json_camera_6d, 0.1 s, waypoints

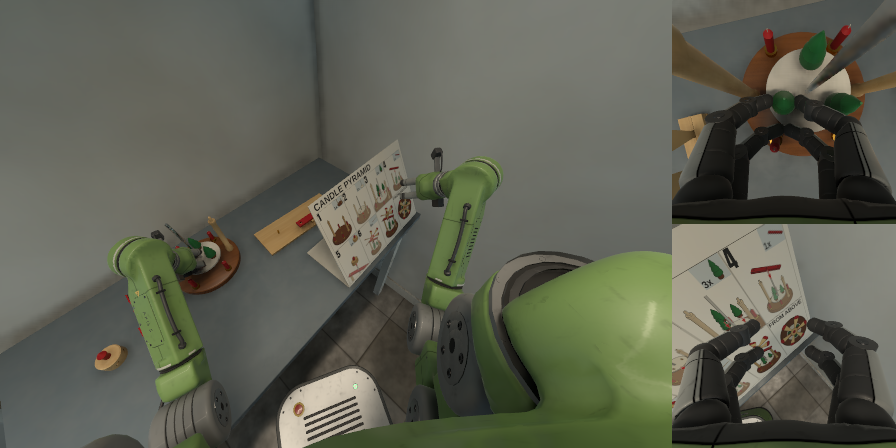R 241 -108 678, -9 -10 99, 99 -11 8, 51, tips 18 -34 147, 18 34 147, -18 34 147, -18 -34 147. L -437 127 666, -26 25 93, 84 -42 34, 21, tips 19 17 147, 18 -19 147, -18 -7 143, -18 7 143. Base. Camera 673, 0 -63 -78
{"right": {"position": [0.241, -0.108, 0.678], "rotation": [-0.099, -0.989, -0.108, 0.991, -0.109, 0.084], "gripper": 0.051, "thumb": [0.018, -0.034, 0.147], "index": [0.018, 0.034, 0.147], "middle": [-0.018, 0.034, 0.147], "ring": [-0.018, -0.034, 0.147]}, "left": {"position": [-0.437, 0.127, 0.666], "rotation": [-0.480, -0.872, 0.097, 0.839, -0.424, 0.341], "gripper": 0.021, "thumb": [0.019, 0.017, 0.147], "index": [0.018, -0.019, 0.147], "middle": [-0.018, -0.007, 0.143], "ring": [-0.018, 0.007, 0.143]}, "base": [0.000, 0.000, 0.000]}

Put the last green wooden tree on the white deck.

{"right": {"position": [0.241, -0.108, 0.678], "rotation": [-0.103, -0.990, -0.099, 0.990, -0.111, 0.086], "gripper": 0.052, "thumb": [0.018, -0.034, 0.147], "index": [0.018, 0.035, 0.147], "middle": [-0.018, 0.035, 0.147], "ring": [-0.018, -0.035, 0.147]}, "left": {"position": [-0.418, 0.128, 0.659], "rotation": [-0.476, -0.875, 0.087, 0.839, -0.422, 0.343], "gripper": 0.006, "thumb": [0.019, 0.009, 0.143], "index": [0.018, -0.005, 0.142], "middle": [-0.018, -0.004, 0.142], "ring": [-0.018, 0.006, 0.142]}, "base": [0.000, 0.000, 0.000]}
